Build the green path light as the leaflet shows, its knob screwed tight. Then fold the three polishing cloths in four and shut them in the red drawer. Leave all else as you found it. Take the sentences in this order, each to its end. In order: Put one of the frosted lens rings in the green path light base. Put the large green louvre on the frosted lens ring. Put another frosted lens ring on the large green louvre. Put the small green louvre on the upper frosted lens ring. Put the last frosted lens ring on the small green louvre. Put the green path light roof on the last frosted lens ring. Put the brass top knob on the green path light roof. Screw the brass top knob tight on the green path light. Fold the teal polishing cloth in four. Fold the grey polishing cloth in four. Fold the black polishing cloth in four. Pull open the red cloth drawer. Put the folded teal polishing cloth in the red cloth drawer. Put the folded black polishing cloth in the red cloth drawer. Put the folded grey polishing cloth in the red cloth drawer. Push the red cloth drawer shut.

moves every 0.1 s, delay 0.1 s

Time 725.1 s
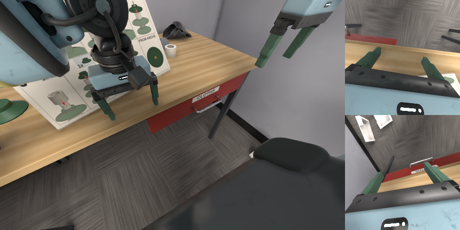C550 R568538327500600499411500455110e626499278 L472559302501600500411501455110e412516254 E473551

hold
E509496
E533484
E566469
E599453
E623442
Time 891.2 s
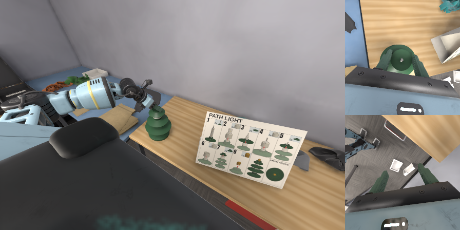C541 R632605217500600500596500526080e617540141 L477606384550579536559499420054e387558319 E534541

L500501500
L500502500
L500502500
L500502500
L500501500
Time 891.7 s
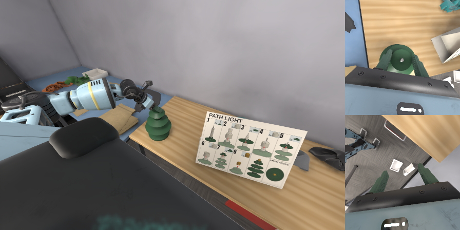C541 R632605217500600500596500526080e617540141 L477607384550579536559500420054e387558319 E534541

L500502500
L500502500
L500503499
L500500500
hold
hold
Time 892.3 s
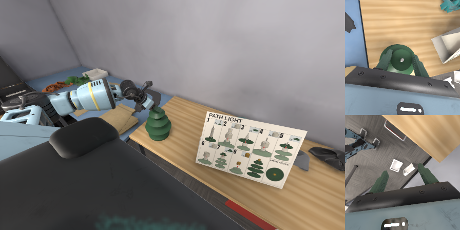C541 R632605217500600500596500526080e617540141 L477607384550579536559500420054e387558319 E534541

hold
hold
hold
L500500500500500500521
hold
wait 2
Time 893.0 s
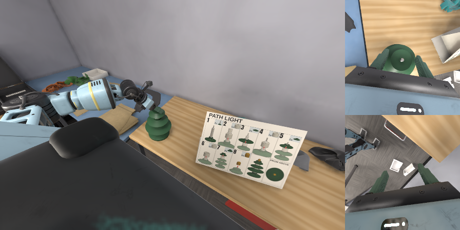C541 R632605217500600500596500526080e617540141 L477607384550579536559500420075e387558319 E534541

hold
hold
L496492496
L491485492
L488482491
L488482491
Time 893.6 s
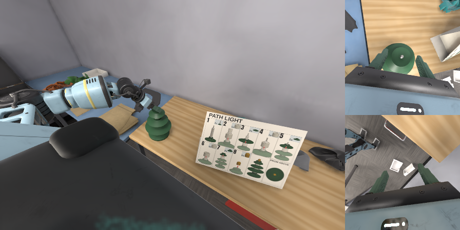C541 R632605217501600500596500526080e617540141 L473602382549579536560500420075e384553317 E534541

L489482492
L487483492500501500500
L478487492501503498500
L468490493502504496500
L463491494503505496500
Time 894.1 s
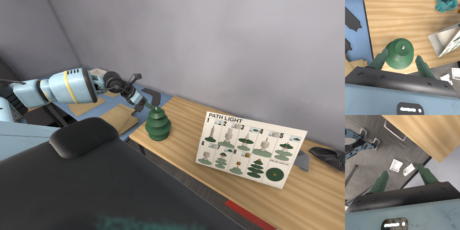C541 R632605217500600500596500526080e617540141 L462594377553577536557499418075e376539307 E534541

L462491494503505496500
L463491494503505495500
L466492495503505495500
L479495497502503497500
L493498498
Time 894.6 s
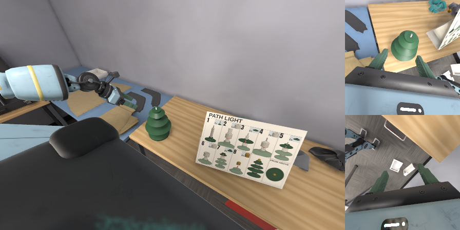C541 R632605217500600500596500526080e617540142 L445589375561570536550500413075e370528294 E534541

L500500500500501500500
L501500500
hold
hold
B499496506
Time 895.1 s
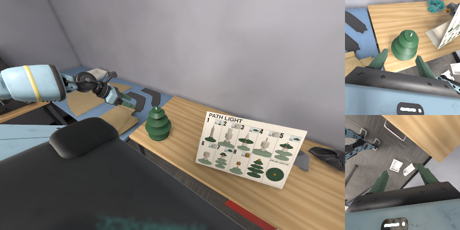C541 R632605217500600500596500526080e617540141 L444589375562570535549500413075e370529293 E534541

B498490516
B498483527
B497476536
L502499499 B496471544
B496468549
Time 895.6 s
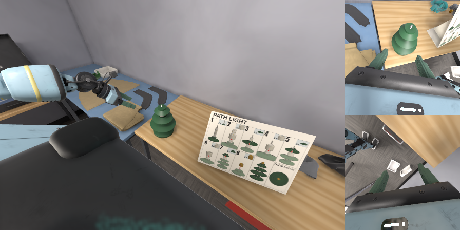C541 R632605217501600500596500526080e617540141 L445589375562570535549500413075e370529293 E534541

B496467552
B496467551
B496469548
B496473542
B497478534
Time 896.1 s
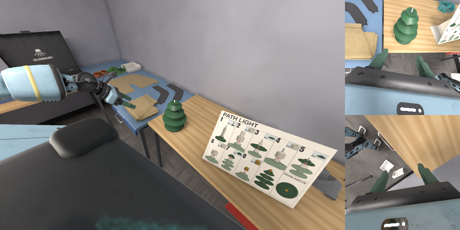C541 R632605217500600500596500526080e616540142 L444589375562570535549500413075e369529294 E534541

B498485525
B499492514
hold
B500500501
B500499502
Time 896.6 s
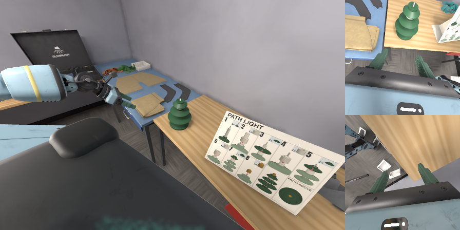C541 R632605217500600500596500526080e617540141 L445589375562570535549500413075e370529293 E534541

B499497504
B499496505
B499495507
B499494508
B499494509
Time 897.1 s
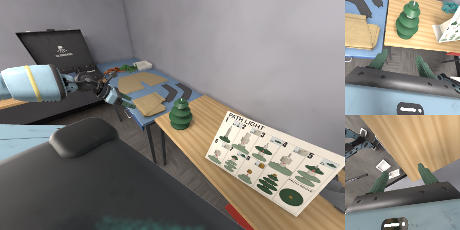C541 R632605217501600500596500526080e617540141 L445589375562570535549500413075e370529293 E534541

B499493511
B499493512
B499492513
B499491513
B498491514
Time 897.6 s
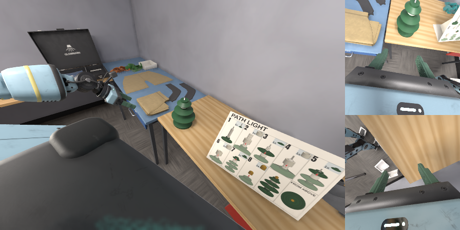C541 R632605217501600500597500526080e617540141 L445589375562570535549500413075e370529293 E535541

B498491515
B499490516
B499490516
B498490516
B498489516
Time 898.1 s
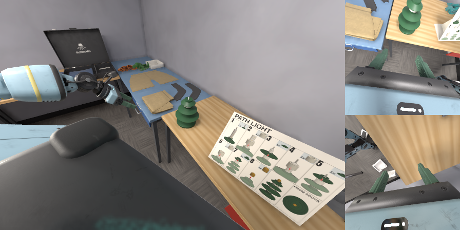C541 R632605217500600500596500526080e616540141 L444589375562571535549500413075e370529293 E534541

B498489516
B498489516
B499490516
B499490516
B498490516
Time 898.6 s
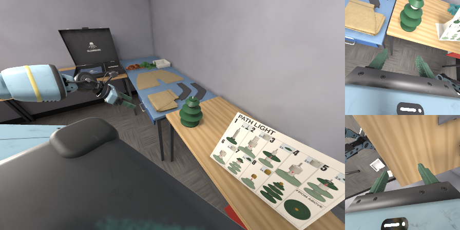C541 R632605217500600500596500526080e617540141 L445589375562570535549500413075e370529293 E534541

B498491515
B499491514
B499491513
B499492513
B499493512
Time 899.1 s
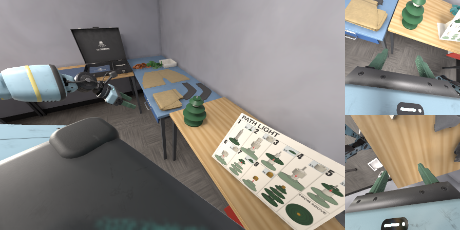C541 R632605217500600500596500526080e616540141 L445589375562571535549500413075e370529293 E534541

B499493510
B499494509
B499495508
B499496507
B499497506
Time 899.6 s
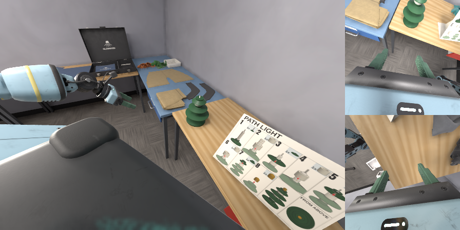C541 R632605217500600500596500526080e617540141 L445589375562570535549500413075e370529294 E534541

B499497504
B500498502
hold
hold
hold
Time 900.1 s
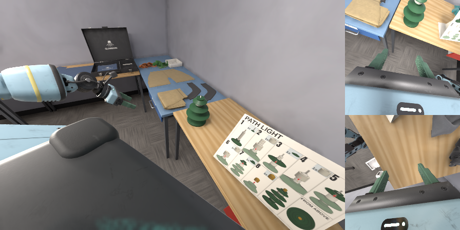C541 R632605217500600500596500526080e617540141 L445589375562571535549500413075e370529293 E534541

hold
hold
hold
hold
hold
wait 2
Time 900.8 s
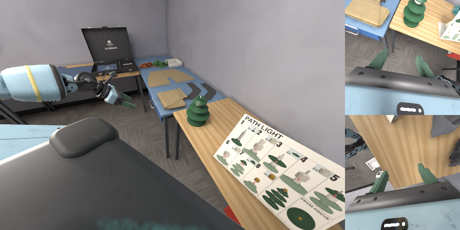C541 R632605217500600500596500526080e617540141 L445589375562570535549500413075e370529294 E534541

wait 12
R515503511500496500496
R530505521500492500500
R535507525500491501496
R536507526500491500496
R535506525500491499496
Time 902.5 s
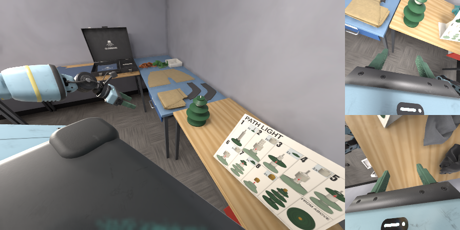C541 R646607227500600500592500538072e623555153 L445589375562571535549500413075e370529293 E534541

R534506525500491499496
R535506525500490500496
R536507525499490500496
R536506525500491499496
R532506524500492499496
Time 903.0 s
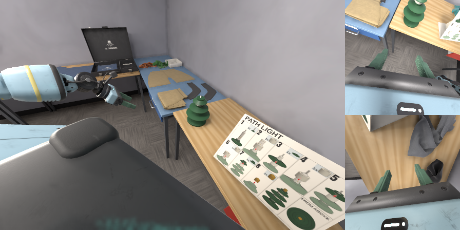C541 R665611240499600500584501554061e627567174 L445589375562571535549500413075e370529293 E534541

R520503514500495499500
R507501505500498499500
hold
R501500499
R501500499
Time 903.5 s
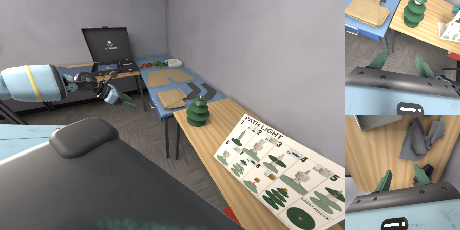C541 R671612244500600500581500558060e628568181 L445589375562570535549500413075e370529294 E535541

R500500498 B501500501
R499500495 B501499503
R498500491500501500500 B502498506
R497500488500502500500 B503497509
R497500485500503500500 B505496511
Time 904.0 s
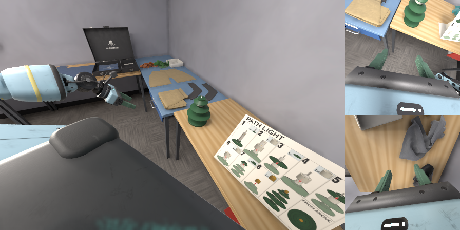C541 R670612240500600500582500557060e628567177 L445589375562570535549500413075e370529294 E535541

R496501482500503500500 B506496513
R495500480500503500500 B506496515
R493500478500503500500 B506495517
R492499475500504500500 B507494518
R492500472500504500500 B508494520
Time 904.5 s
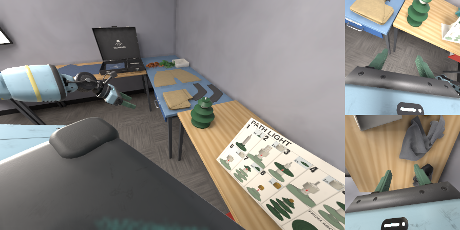C541 R667612229501600500586500551060e626563163 L445589375562570535549500413075e370529294 E535541

R491501471500504501500 B509493521
R490500471500504501500 B509493522
R489499471500504500500 B509493523
R488499470500505500500 B509493523
R487500470500505500500 B510493523
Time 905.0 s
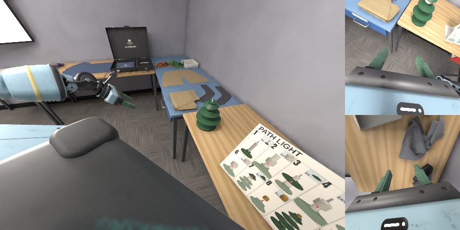C541 R661612213500600500590500544060e620549147 L445589375562570535549500413075e370529294 E534541

R487500470500504500500 B510493523
R487500471500504500500 B509493523
R487500472500505501500 B509493522
R486500473500504501500 B508494521
R487500475500504500500 B508494520
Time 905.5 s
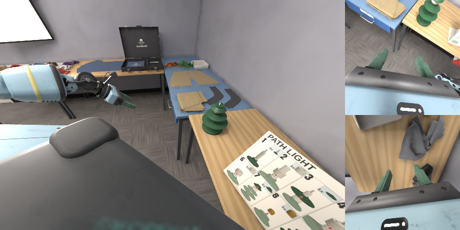C541 R653612197500600499593500536060e612530138 L445589375562570535549500413075e370529294 E535541

R487499478500504500500 B507494518
R489499480500503500500e486484490 B507495517
R490500481501503500500 B506495515
R491500484 B505496513
R492500487500502500500 B504497511
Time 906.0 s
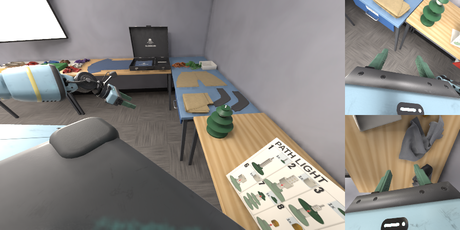C541 R647612186500600500595500531060e604520132 L445589375562570535549500413075e370529294 E534541

R494500490 B504497509
R495500493500501501500 B503498506
R498500496 B502499503
hold
hold
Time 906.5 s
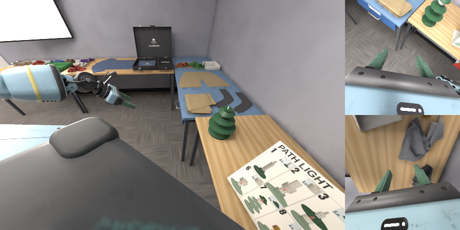C541 R645612183500600500596500529060e602518131 L445589375562571535549500413075e370529293 E534541

hold
R500500500
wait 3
E509495
E533482
E567464
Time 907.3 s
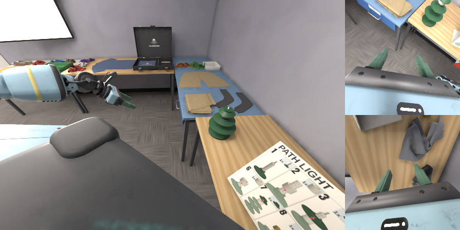C540 R644612180500600500596500527060e600518129 L447590376562571534547500412075e371529296 E536541

E599447
E619437
E623435
E609441
E581456
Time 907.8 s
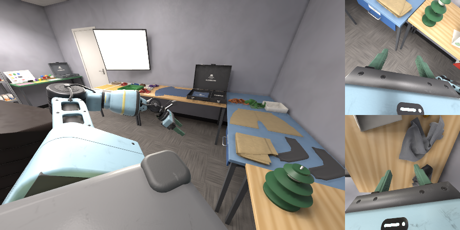C524 R598619107500600500596500473060e534525087 L533597377571570496494500400075e427536350 E567524

hold
hold
hold
hold
hold
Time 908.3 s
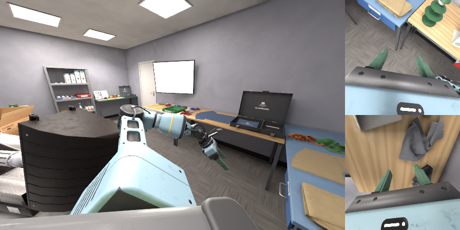C517 R570623088500600500588500452060e503529083 L566600366568570481473500404075e456539362 E580517

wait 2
E497501
E485503
E464506
E438509
E411513
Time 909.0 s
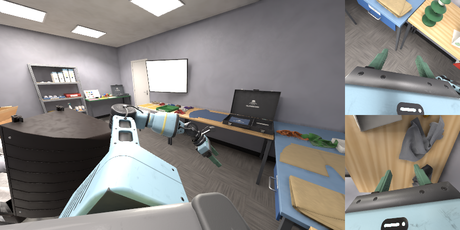C518 R587622098500600500593500464060e521528084 L547600373570570489485500401075e438539355 E572518

E387517
E366521
E349523
E336525
E327526
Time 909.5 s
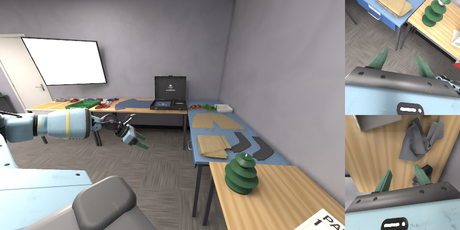C524 R647619190500600500594500535060e608525136 L435597369559570539554500416075e366536283 E531525

E324527
E327526
E334525
E347523
E363521
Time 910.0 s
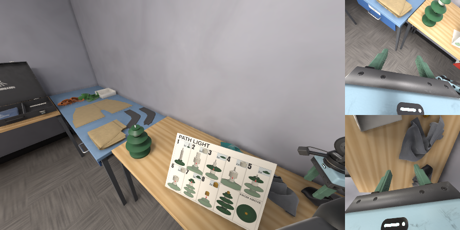C532 R614615325500600500528500596060e634521260 L344593262504570571600500493075e371532155 E478533

E384518
E408514
E435510
E462506
hold
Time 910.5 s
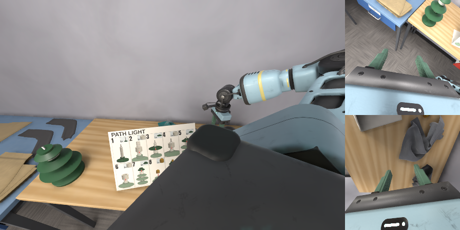C537 R554614368500600500480500598060e601520321 L345591186471570565591500541075e418530104 E450537

hold
hold
hold
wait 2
R488506508
R476513516500500500497
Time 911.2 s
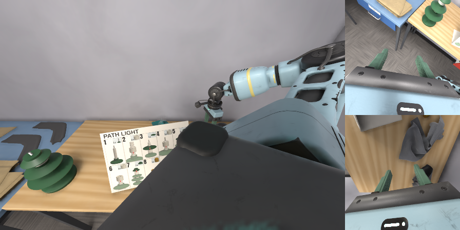C537 R550614370500600500478500597060e598521325 L345591183469570564590500543075e421530103 E448537

R471516519
R472515519500500500497
R472515518
R472515517
R472515518
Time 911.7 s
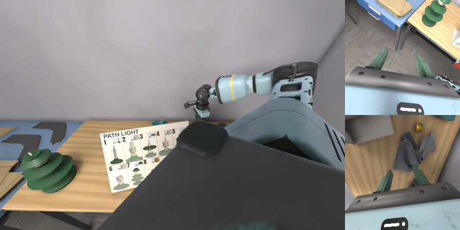C537 R535622380500600499477501597055e591540338 L345591183469571564590500543075e421530103 E448537

R472515519501500500497
R472515518
R472515518
R472515518
R474514517
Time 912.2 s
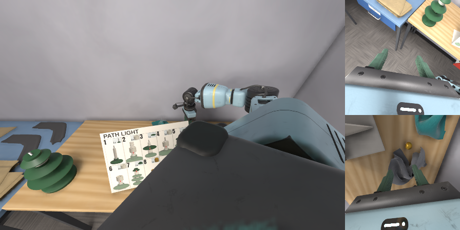C537 R520630390500600499478500597052e578562345 L345591183469571564590500543075e421530103 E448537

R484509510
R494503503
hold
hold
hold
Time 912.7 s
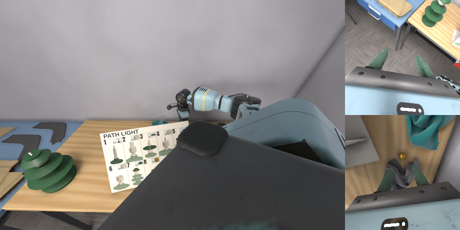C537 R514633394500600500477500597052e574566346 L345591183469570564590500543075e421530103 E448537

hold
R499508501500507500496
R498516501500514500500
R497519500500516500500
R497518500500516500496
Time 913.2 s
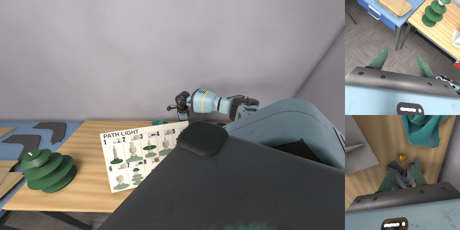C537 R513639394500600500494500600048e572569346 L345591183469571564590500543075e421530103 E448537

R497519500500516500500
R498519500500516500496
R497518500500516500500
R497517501500514500500
R498511500500509500500
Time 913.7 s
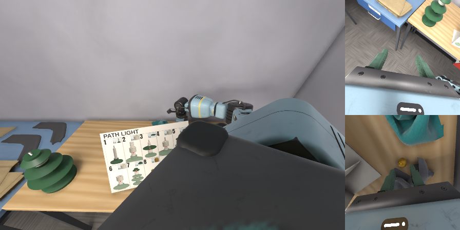C537 R511649394500600499523501597040e569575346 L345591183469570564590500543075e421530103 E448537

R500503500
hold
hold
hold
R500502500
R500504500
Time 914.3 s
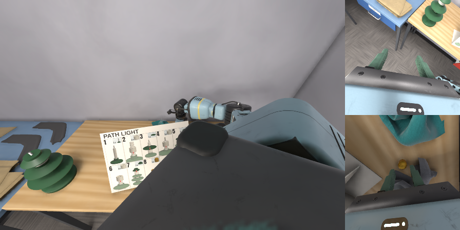C537 R511650394500600500526500597040e568575346 L345591183469570564590500543075e421530103 E448537

R500505500
R500505500
R500506500
R500506500
R500505500
